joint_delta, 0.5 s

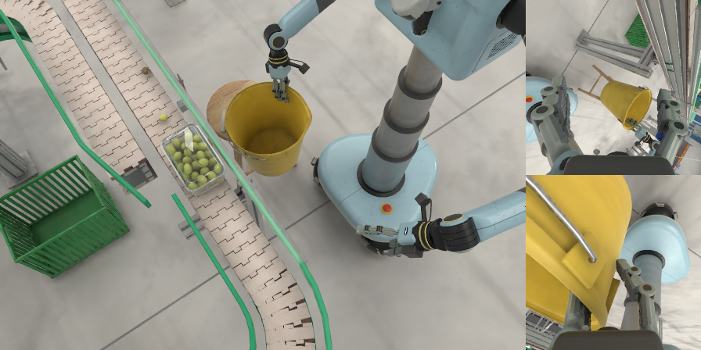R joints -16 21 79 50 -60 41, 263 -312 684, 13 38 -92, -83 -46 -31, 10. L joints -14 38 108 65 -57 45, 400 293 909, 45 -50 -74, 49 -55 67, 104. Torso joints 571. Camera 760 459 2064, -18 -37 -91, -83 55 -6

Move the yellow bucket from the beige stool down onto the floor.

R580407455408408315490 L500500500501500499500
